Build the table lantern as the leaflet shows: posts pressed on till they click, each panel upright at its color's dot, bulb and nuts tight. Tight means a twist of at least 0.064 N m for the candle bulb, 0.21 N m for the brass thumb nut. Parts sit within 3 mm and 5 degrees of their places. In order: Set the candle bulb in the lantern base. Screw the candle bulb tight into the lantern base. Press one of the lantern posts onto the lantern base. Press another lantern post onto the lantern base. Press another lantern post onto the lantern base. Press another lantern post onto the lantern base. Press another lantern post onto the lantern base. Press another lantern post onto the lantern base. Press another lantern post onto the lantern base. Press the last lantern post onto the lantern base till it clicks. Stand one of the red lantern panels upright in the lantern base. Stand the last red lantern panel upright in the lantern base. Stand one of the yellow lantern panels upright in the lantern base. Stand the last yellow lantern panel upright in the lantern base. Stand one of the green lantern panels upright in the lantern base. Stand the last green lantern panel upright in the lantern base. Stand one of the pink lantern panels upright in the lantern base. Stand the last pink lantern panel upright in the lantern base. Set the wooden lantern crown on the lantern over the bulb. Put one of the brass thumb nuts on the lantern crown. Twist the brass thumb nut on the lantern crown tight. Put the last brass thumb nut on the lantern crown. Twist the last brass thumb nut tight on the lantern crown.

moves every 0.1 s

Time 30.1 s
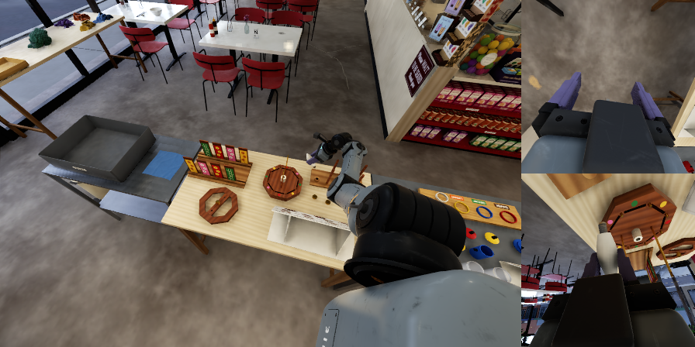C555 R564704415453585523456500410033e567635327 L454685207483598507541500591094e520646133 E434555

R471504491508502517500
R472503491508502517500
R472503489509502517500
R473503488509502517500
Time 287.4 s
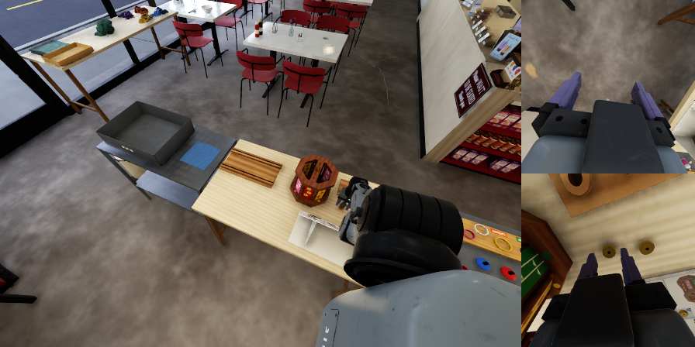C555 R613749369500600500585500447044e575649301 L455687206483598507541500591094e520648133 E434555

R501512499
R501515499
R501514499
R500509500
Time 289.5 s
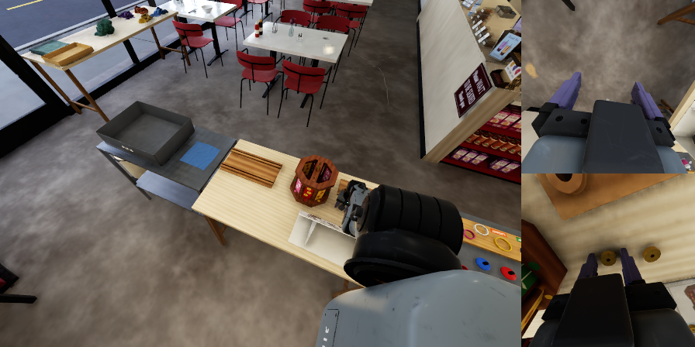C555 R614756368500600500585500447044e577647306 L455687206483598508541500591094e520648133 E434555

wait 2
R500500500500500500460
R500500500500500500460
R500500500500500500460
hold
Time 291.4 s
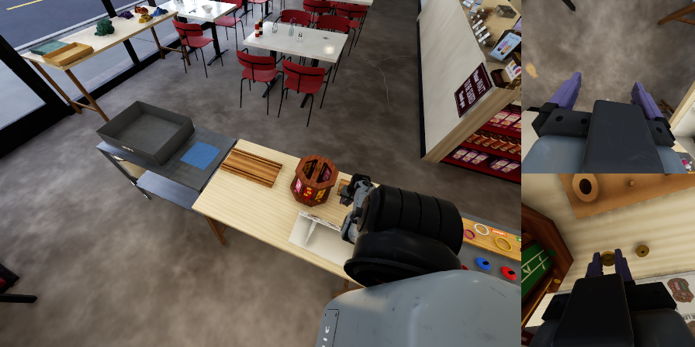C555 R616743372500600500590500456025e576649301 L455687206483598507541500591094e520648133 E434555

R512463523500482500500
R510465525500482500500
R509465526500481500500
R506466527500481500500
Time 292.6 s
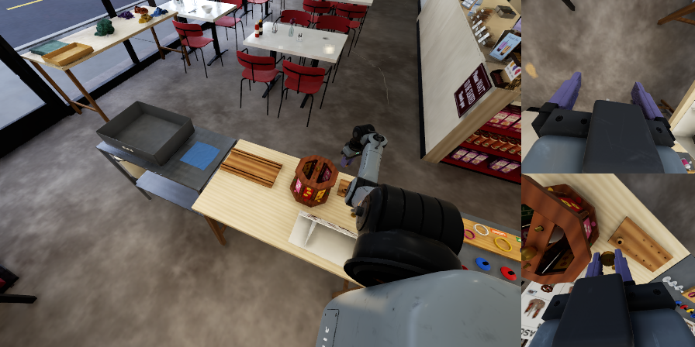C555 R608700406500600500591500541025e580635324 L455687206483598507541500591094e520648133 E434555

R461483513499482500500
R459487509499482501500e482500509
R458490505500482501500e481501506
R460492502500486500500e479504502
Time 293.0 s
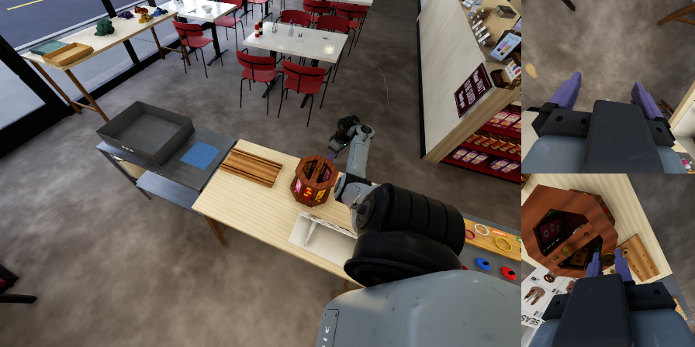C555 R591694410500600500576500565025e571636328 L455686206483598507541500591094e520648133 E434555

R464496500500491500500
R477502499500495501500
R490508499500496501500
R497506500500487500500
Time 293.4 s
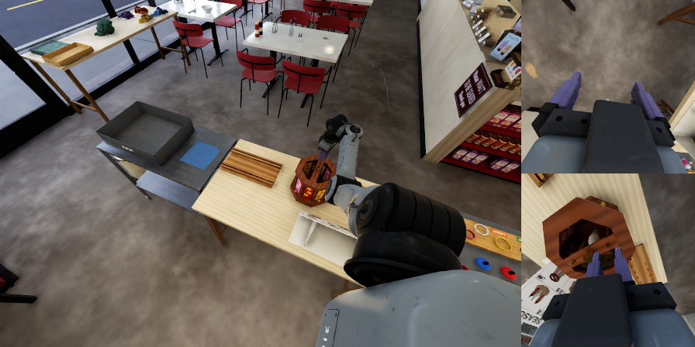C555 R580695410500600500569500573025e566637327 L455687206483598507541500591094e520648133 E434555

R499502501500475500500
R500499501500470500500
R501499500500472500500
R501500499500483500500
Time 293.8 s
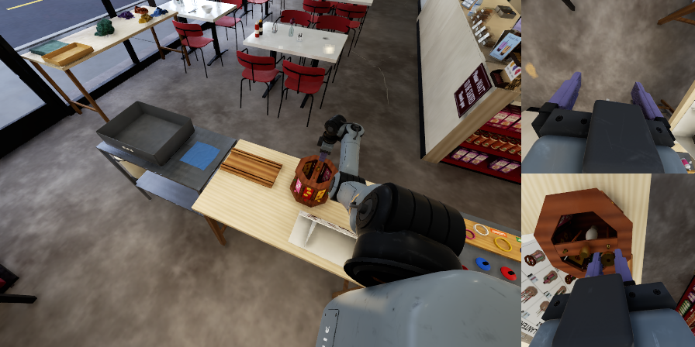C555 R579695410500600500534500594025e569635329 L455687206483598507541500591094e520648133 E434555

R500500500499494500500
hold
hold
R500509500
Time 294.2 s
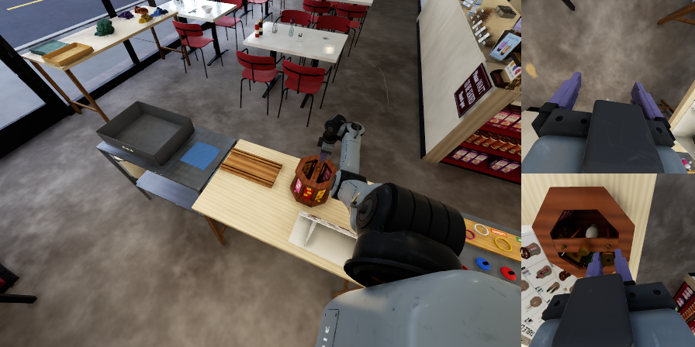C555 R579695410500600499529501596025e569634330 L455687206483598507541500591094e520648133 E434555

R500518500
R501517500
R501512500
R500507501
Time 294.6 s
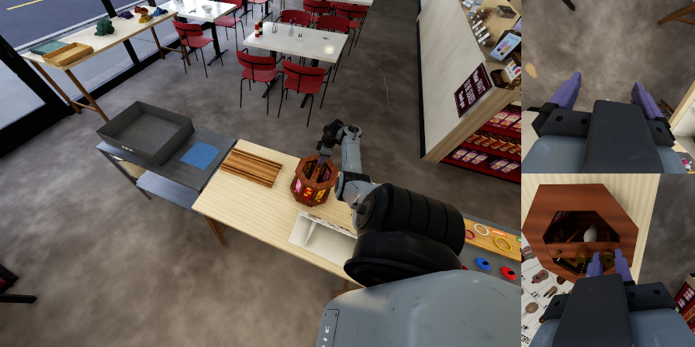C555 R580702410500600499529501596025e573634329 L455687206483598507541500591094e520648133 E434555

R500504500
R500503500
R500504500
R500506500
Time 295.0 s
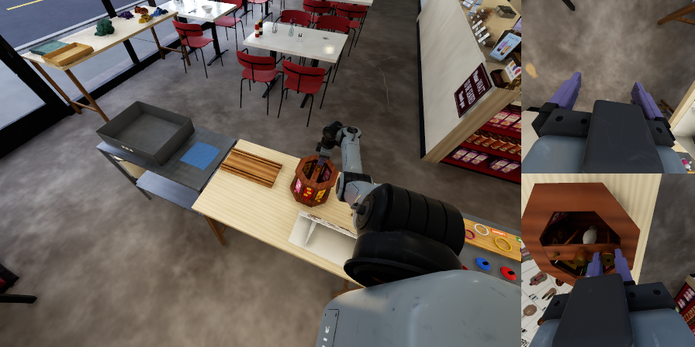C555 R580704410500600499529501596025e573634329 L455687206483598507541500591094e520648133 E434555

R500507500501500500500
R500505500
hold
hold
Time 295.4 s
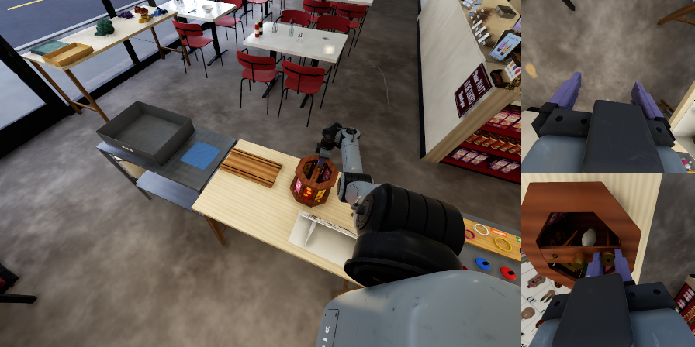C555 R580706410500600500529500596025e574634329 L455687206483598507541500591094e520648133 E434555

R500501500500522500500
R500501500500545500500
R500501500500552500500
R500501500500553500500
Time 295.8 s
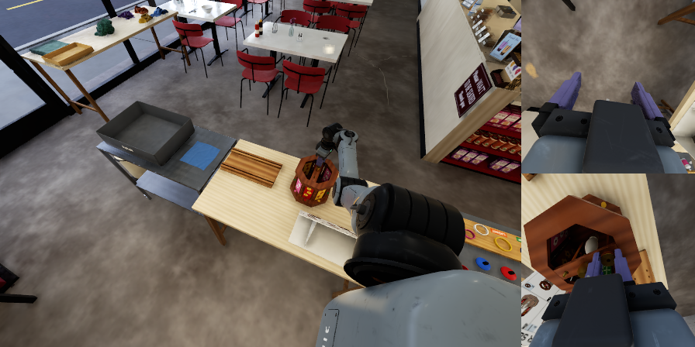C555 R580706410500600500573500568025e570637326 L455687206483598507541500591094e520648133 E434555

R500501500500553500500
R500501500501553500500
R500501500501553500500
R500501500500553500500
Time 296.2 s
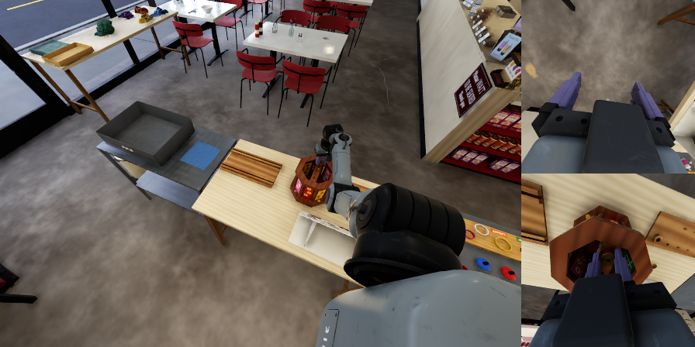C555 R580706410500600500600500494025e565641323 L455687206483598507541500591094e520648133 E434555

R500501500500553500500
R500501500501553500500
R500501500500553500500
R500501500500552500500
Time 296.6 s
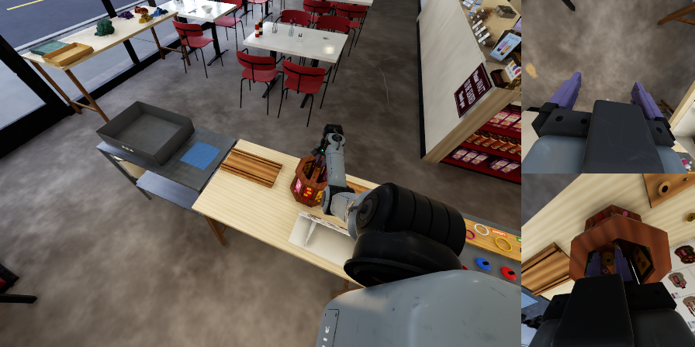C555 R580706410500600500565500424025e562642322 L455687206483598507541500591094e520648133 E434555

R500501500501553500500
R500500500501553500500
R500500500500553500500
R500500500500553500500
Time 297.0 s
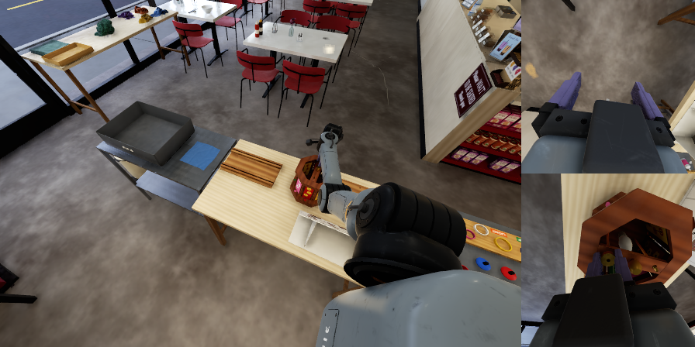C555 R580706410500600500490500400025e559641324 L455687206483598507541500591094e520648133 E434555

R500500500501553500500
R500500500501553500500e494495508
R500500500500553500500
R500500500500553500500
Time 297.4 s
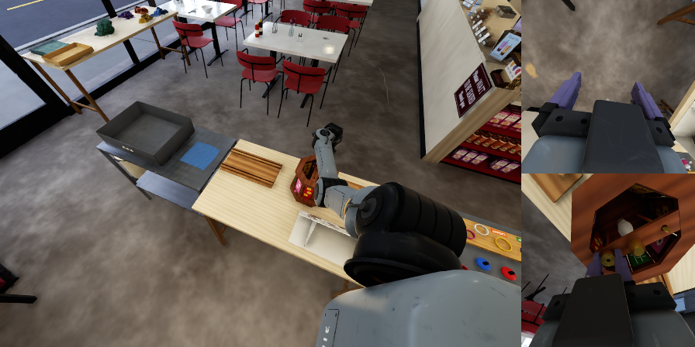C555 R580706410500600500421500439025e556638328 L455687206483598507541500591094e520648133 E434555

R500500500501552500500
R500500500501552500500
R501500500500552500500e491486515
R501500500500552500500
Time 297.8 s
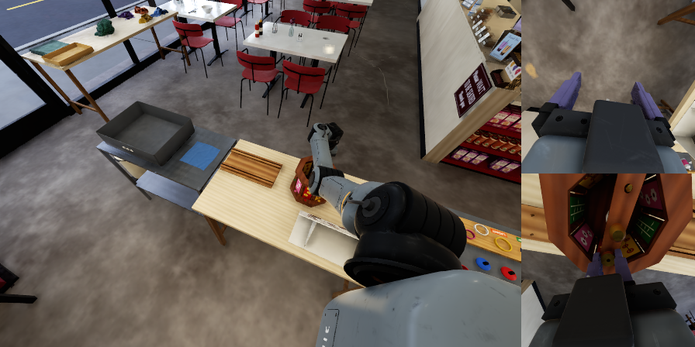C555 R580706410500600500401500514025e552633335 L455687206483598508541500591094e520648133 E434555

R501500500500552500500
R501500500500552500500
R501500500500552500500e494486512
R501500500500548500500
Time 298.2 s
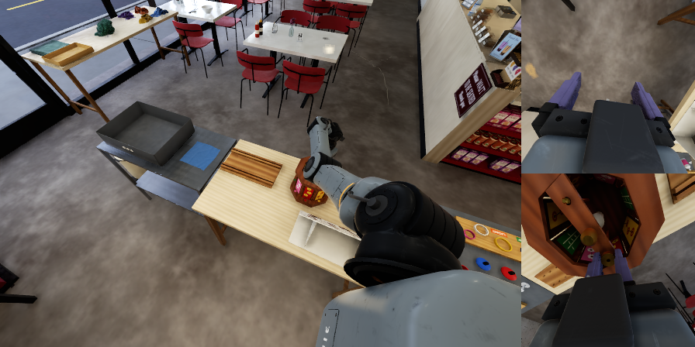C555 R580706410500600500441500581025e548626341 L455687206483598508541500591094e520648133 E434555

R501500500500530500500
R501500500500510500500
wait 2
R501500500500500500515
R501500500500500500508
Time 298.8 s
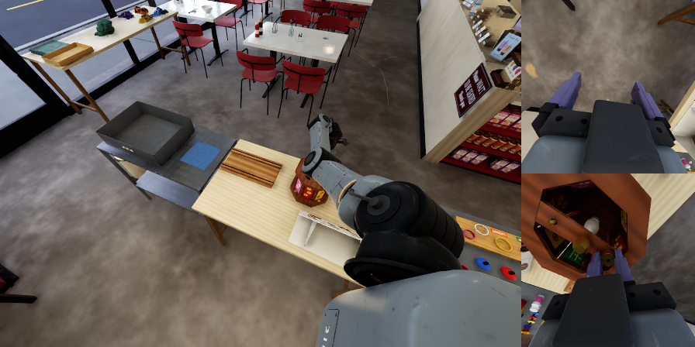C555 R580706410500600500466500594025e548623343 L455687206483598507541500591094e520648133 E434555

R501500500500499500500
hold
hold
hold
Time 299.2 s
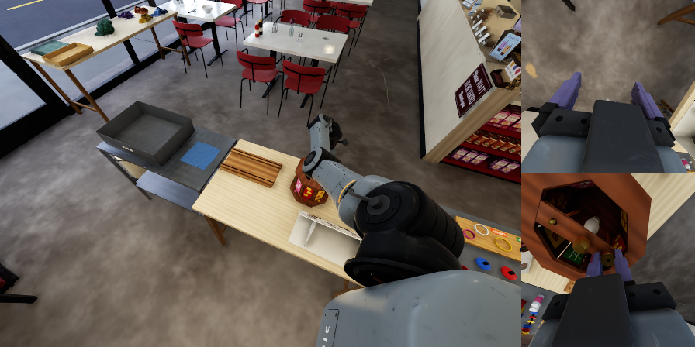C555 R580706410500600500465500594025e548623343 L455687206483598507541500591094e520648133 E434555

hold
hold
R499500500500488500500
R499500500500466500500
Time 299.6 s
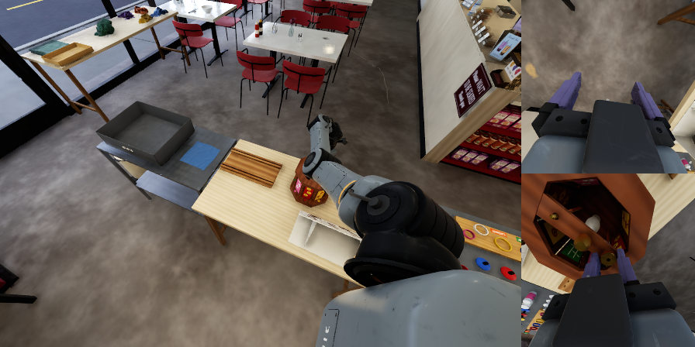C555 R580706410500600500452500588033e548624342 L455687206483598507541500591094e520648133 E434555

R500500500500451500500e506515488
R500500500500447500500
R500501500500447500500
R500500501500447501500
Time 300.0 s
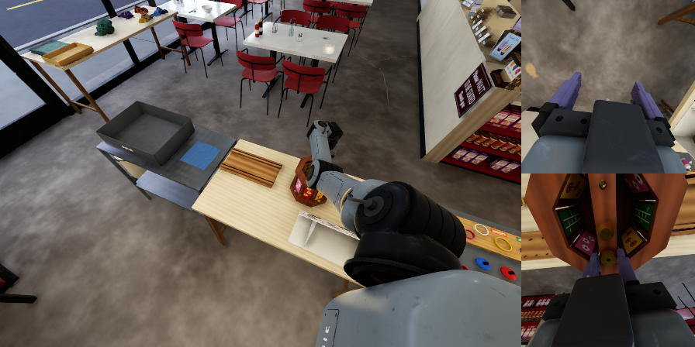C555 R580706410500600500403500525033e551630337 L455687206483598507541500591094e520648133 E434555

R500500500500447500500e510518482
R500500500501447500500
R499501499500447501500
R500500500500448501500
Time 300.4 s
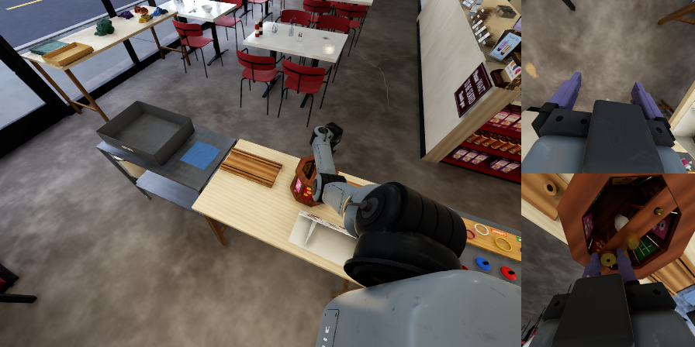C555 R580706410500600499416500446033e555637330 L455686206483598507541500591094e520648133 E434555

R500500500500448500500
R500501500500448500500
R500501500500447501500
R501499500501448501500
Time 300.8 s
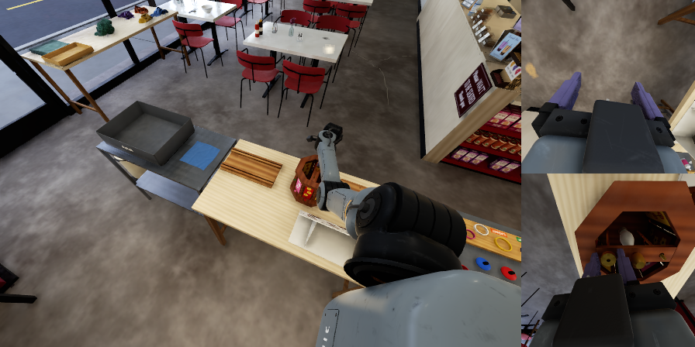C555 R580706410500600500482500402033e558640325 L455686206483598507541500591094e520648133 E434555

R500500500501448500500
R500501500500448500500
R500500501500447501500
R500499500500447500500
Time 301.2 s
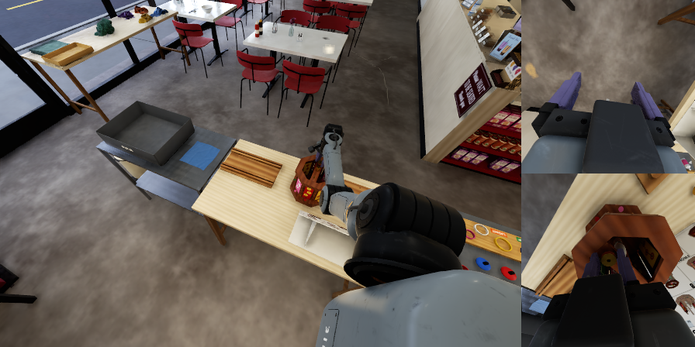C555 R580706410500600500560500420033e561642322 L455686206483598507541500591094e520648133 E434555

R500500499500448500500
R500500500500448500500
R500500501500447500500
R500500500500447500500e511494506
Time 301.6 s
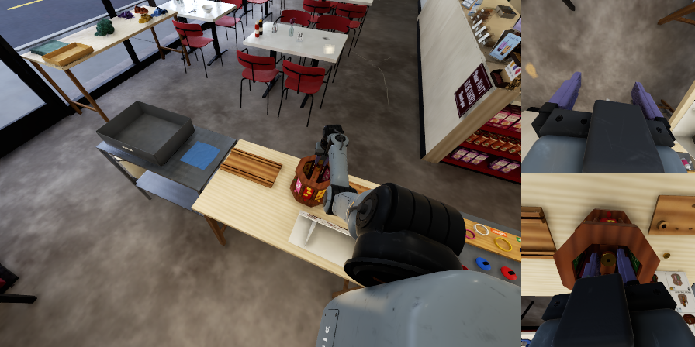C555 R580706410501600500599499489033e564642322 L455686206483598507541500591094e520648133 E434555

R500500500499448501500
R501499500499448501500
R500499500500448500500
R500500500500447500500
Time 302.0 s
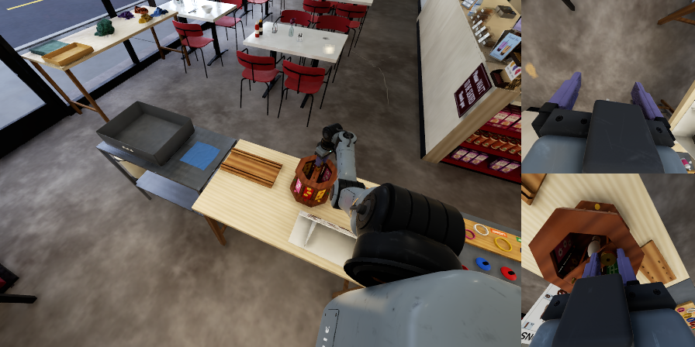C555 R580706410501600500576499565033e569638325 L455687206483598507541500591094e520648133 E434555

R500501500500447501500
R500500501500448501500
R500500500500448500500
R500499500500448500500
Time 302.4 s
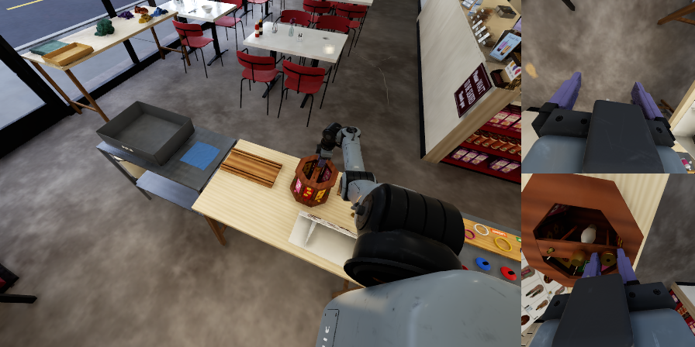C555 R580706410500600500505500600033e576633330 L455687206483598508541500591094e520648133 E434555

R500500500499447500500
R500500500500447500500e511485510
R500499500500448501500
R500500499500448501500
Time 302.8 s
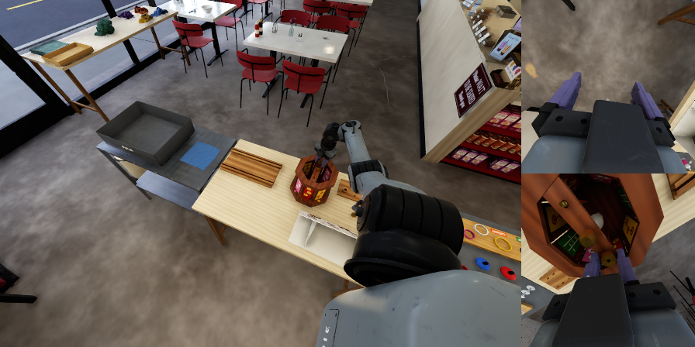C555 R580706410500600500431500572033e581626334 L455687206483598507541500591094e520648133 E434555

R501500500500460500500
R500500500500481500500
hold
hold
hold
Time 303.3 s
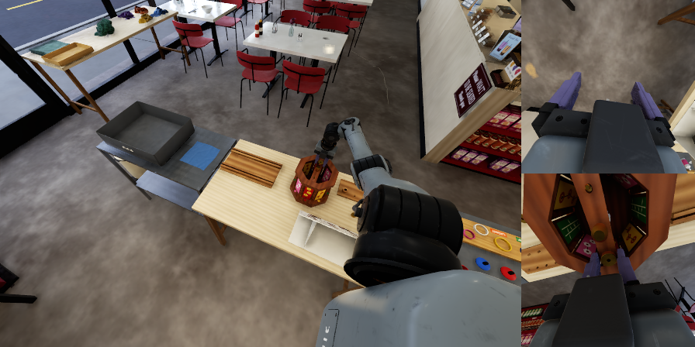C555 R580706410500600500414500551033e583623336 L455687206483598507541500591094e520648133 E434555

R500500500500500500467
Re498503499
hold
hold
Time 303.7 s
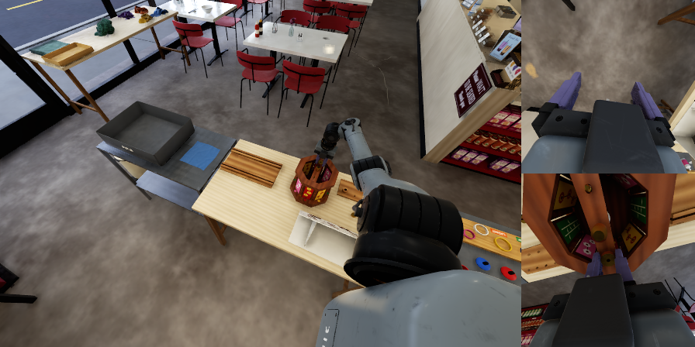C555 R580706410500600500414500551026e583623336 L455687206483598507541500591094e520648133 E434555

hold
hold
R500500500500513500500
R500500500500535500500
R500500500500549500500
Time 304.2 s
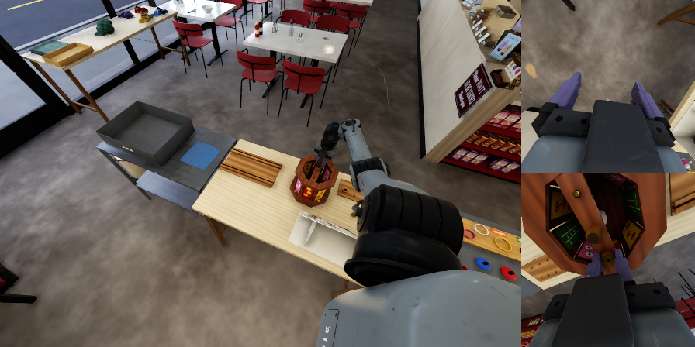C555 R580706410500600500429500571026e582625335 L455687206483598507541500591094e520648133 E434555

R500500500500553500500e489515491
R500500500500555500500
R500500500500555500500
R500500500500554500500e484517489
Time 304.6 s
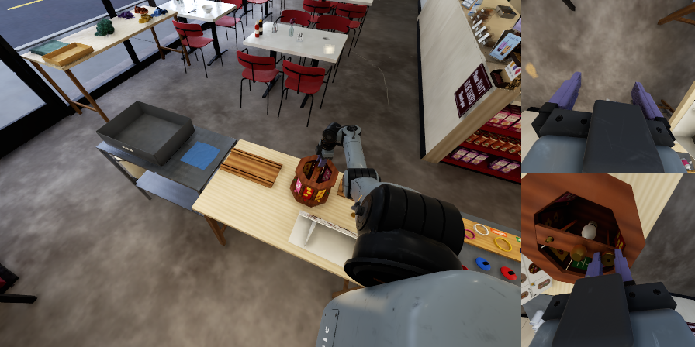C555 R580706410500600500505500600025e577631331 L455687206483598507541500591094e520648133 E434555

R500500500500554500500
R500500500500554500500
R500500500500554500500
R500500500500554500500
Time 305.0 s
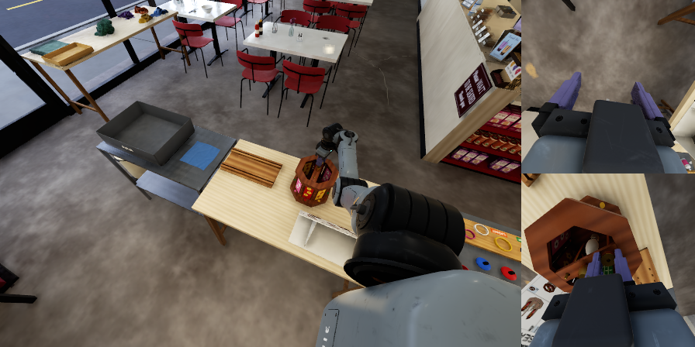C555 R580706410500600500578500563025e570638326 L455686206483598507541500591094e520648133 E434555

R500500500500554500500
R500500500500554500500
R500500500500554500500
R500500500500554500500
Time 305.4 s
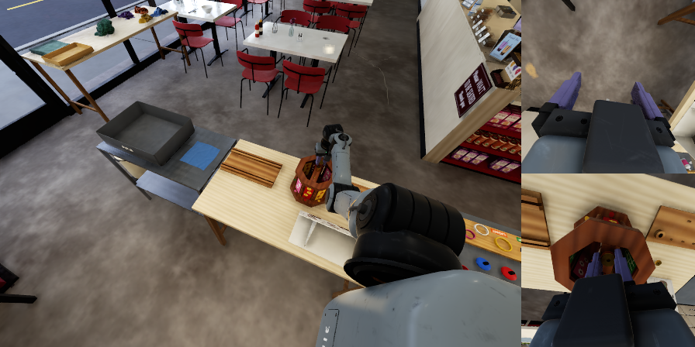C555 R580706410500600500599500485025e565641323 L455686206483598507541500591094e520648133 E434555

R500500500500554500500
R500500500500554500500
R500500500500554500500
R500500500500554500500
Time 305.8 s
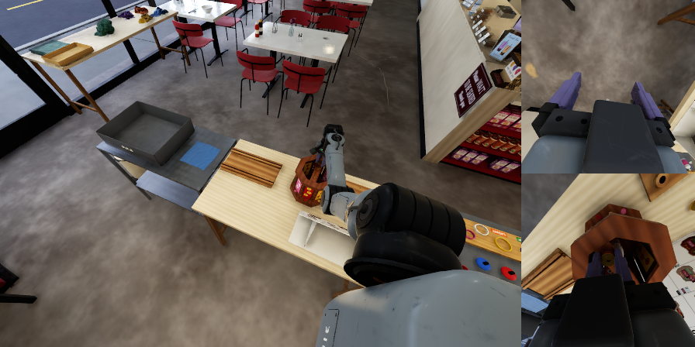C555 R580706410500600500555500416025e561642322 L455686206483598507541500591094e520648133 E434555

R500500500500554500500
R500500500500554500500
R500500500500554500500
R500500500500554500500
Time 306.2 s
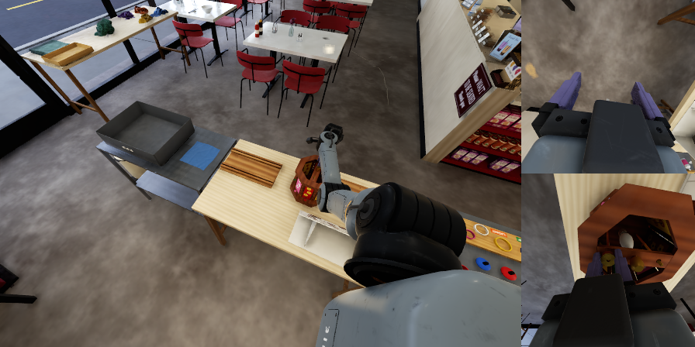C555 R580706410500600500474500403025e558641324 L455686206483598507541500591094e520648133 E434555

R500500500500554500500
R500500500500554500500
R500500500500554500500e493491512
R500500500500554500500
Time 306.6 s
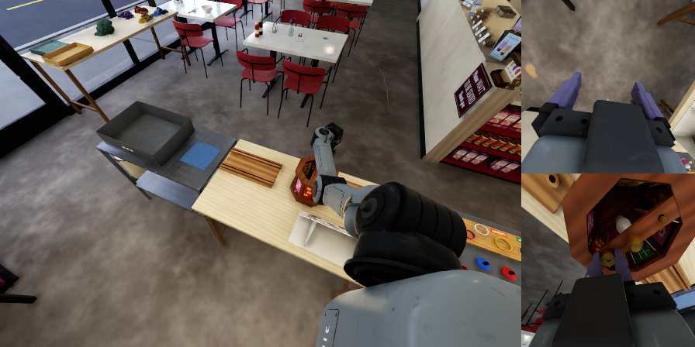C555 R580706410500600500411500454025e555637329 L455686206483598508541500591094e520648133 E434555

R500500500500554500500
R500500501500554500500
R500500501500554500500e491483517
R501500501500554500500
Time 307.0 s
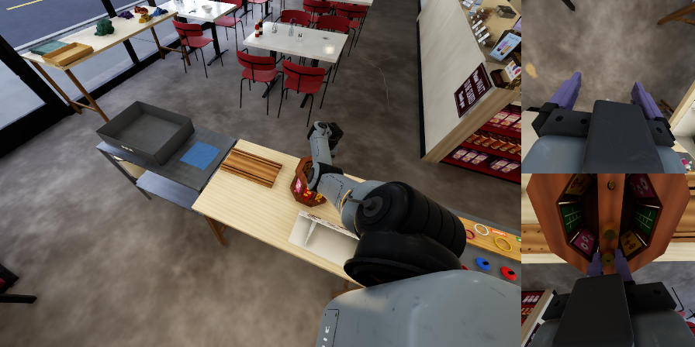C555 R580706410500600500406500535025e551631336 L455687206483598508541500591094e520648133 E434555

R501500500500554500500
R501500500500542500500
R500500500500520500500
hold
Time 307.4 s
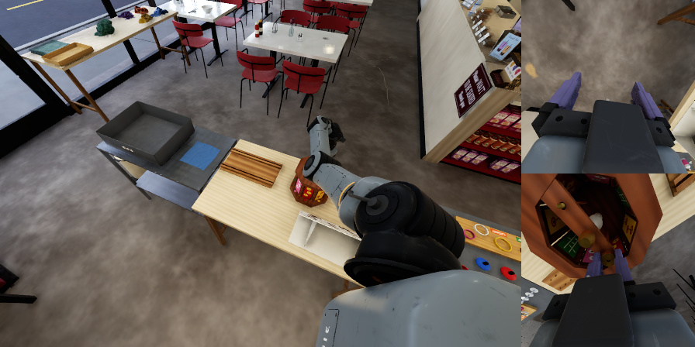C555 R580706410500600500442500581025e548625341 L455687206483598507541500591094e520648133 E434555

hold
R501500500500499500515
R501500500500499500508
hold
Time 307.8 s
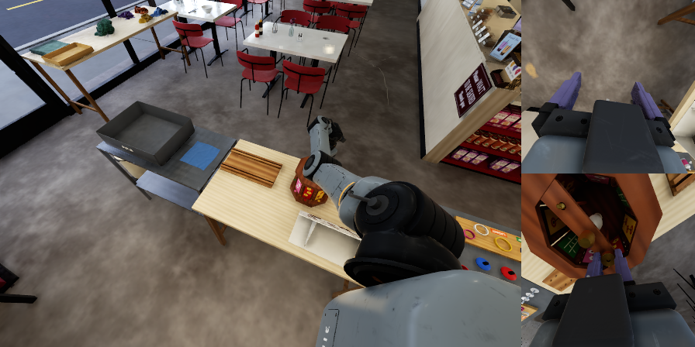C555 R580706410500600500442500581025e548625341 L455687206483598507541500591094e520648133 E434555

hold
hold
hold
R500500500500497500500
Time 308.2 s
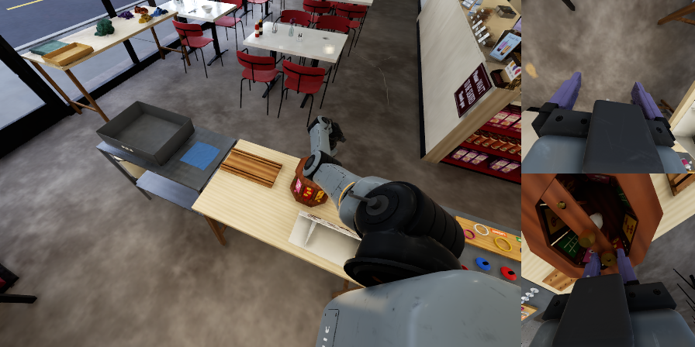C555 R580706410500600500441500581033e548625341 L455687206483598507541500591094e520648133 E434555

R500500500500478500500e503508494
R500500500500457499500
R500500500500448499500
R500500501500447500500e510516484
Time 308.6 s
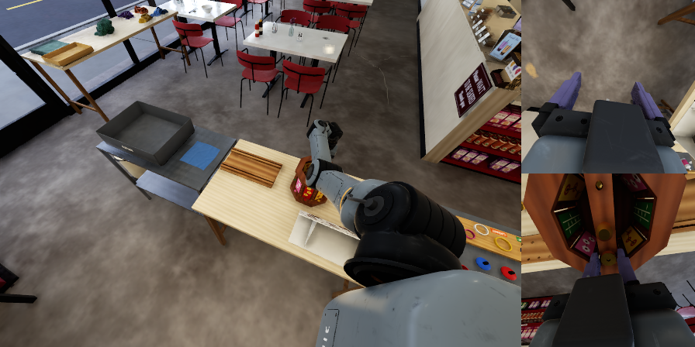C555 R580706410501600500404501529033e550630338 L455686206483598507541500591094e520648133 E434555

R500500500500447501500
R500501499500447501500
R499500500500447500500
R500500500500448500500
